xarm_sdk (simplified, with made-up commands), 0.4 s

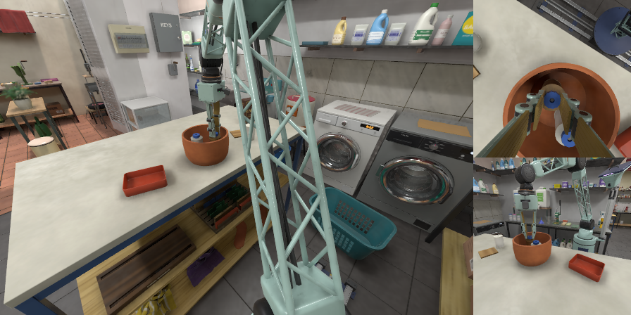R 734 -377 146, 0 1 -100, -39 92 1, 32. Camera 42 148 527, 60 -60 -53, -70 -71 0
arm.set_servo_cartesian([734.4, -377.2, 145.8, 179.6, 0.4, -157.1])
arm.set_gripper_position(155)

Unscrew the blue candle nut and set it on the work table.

arm.set_servo_cartesian([734.5, -377.2, 143.8, 179.6, 0.4, -157.0])
arm.set_gripper_position(109)
